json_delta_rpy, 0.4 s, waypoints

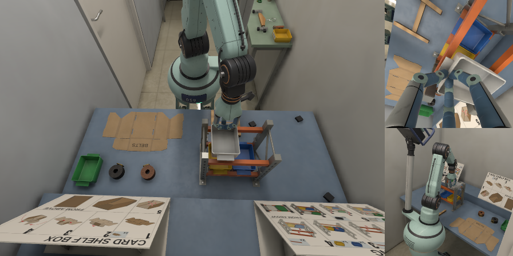R 376 126 263, 6 -1 -100, 100 0 6, 0, tips 0 -9 145, 5 4 145, -6 4 145. Base. Camera 738 30 842, -52 -3 -86, -3 100 -2

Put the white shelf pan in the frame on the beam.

{"arm": {"position": {"x": -0.2, "y": -0.5, "z": -21.3}, "rotation": {"roll": -0.1, "pitch": -0.2, "yaw": 0.0}, "grip": 0.16, "thumb": {"thumb_x": 0.0, "thumb_y": 21.6, "thumb_z": -13.8}, "index": {"index_x": -25.8, "index_y": -15.9, "index_z": -23.1}, "middle": {"middle_x": 25.0, "middle_y": -15.1, "middle_z": -21.8}}}
